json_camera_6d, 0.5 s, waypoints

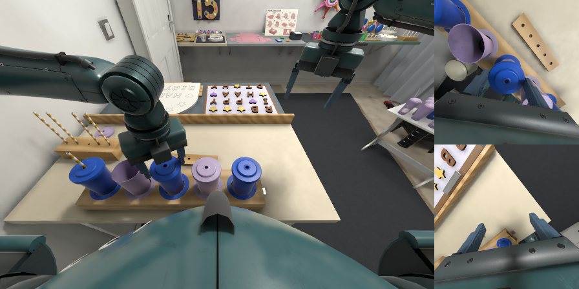R 249 -128 400, -1 66 75, 86 38 -33, 94. L -129 52 357, -9 63 77, 86 -35 38, 74. Base. Head 0 48. Camera 1296, 0 -67 -74
{"right": {"position": [0.249, -0.128, 0.400], "rotation": [0.502, -0.646, 0.574, 0.865, 0.380, -0.328], "gripper": 0.094}, "left": {"position": [-0.129, 0.052, 0.357], "rotation": [-0.509, -0.695, 0.508, 0.856, -0.346, 0.384], "gripper": 0.074}, "base": [0.000, 0.000, 0.000], "head": [0.002, 0.839]}

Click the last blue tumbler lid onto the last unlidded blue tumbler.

{"right": {"position": [0.249, -0.128, 0.400], "rotation": [0.502, -0.647, 0.574, 0.865, 0.380, -0.328], "gripper": 0.094}, "left": {"position": [-0.129, 0.061, 0.366], "rotation": [-0.508, -0.638, 0.579, 0.861, -0.387, 0.330], "gripper": 0.064}, "base": [0.000, 0.000, 0.000], "head": [0.004, 0.838]}
